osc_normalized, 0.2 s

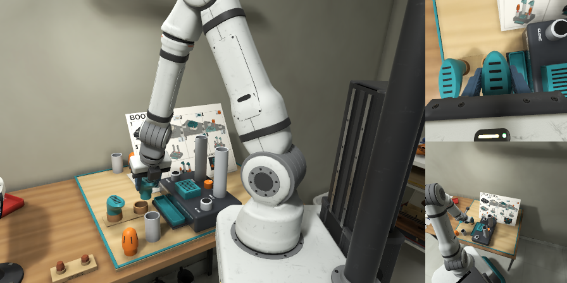R 374 -268 119, 20 -39 -90, -89 -45 0, 46. Base. Camera 228 565 574, -6 -94 -35, -100 5 3

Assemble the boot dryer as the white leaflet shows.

[-0.133, -0.014, 0.105, -0.001, 0.007, -0.158, 0.37, 0.000, 0.000, 0.000]
